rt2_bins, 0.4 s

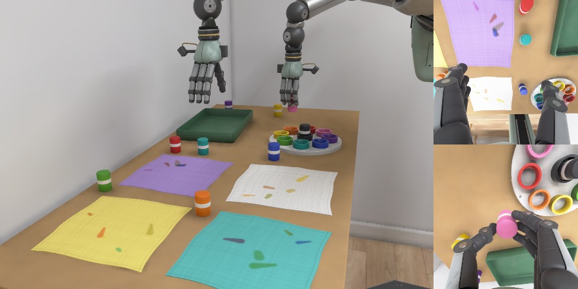R 518 -218 116, 0 -1 -100, 0 100 -1, 30, tips 0 -23 145, 23 19 146, 0 25 147, -23 19 146. L 638 210 223, 0 0 -100, 0 -100 0, 126, tips 0 76 145, 23 -74 147, 0 -74 147, -23 -74 147. Base. Camera 134 1188 443, 43 -84 -33, -90 -44 -4

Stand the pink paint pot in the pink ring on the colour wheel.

0 74 159 128 128 128 128 222 128 124 128 128 129 128 128 130 129 128 129 128 128 128 128 128 128 128 0 128 128 128 128 128 128 128 128 128 128 128 128 128 128 128
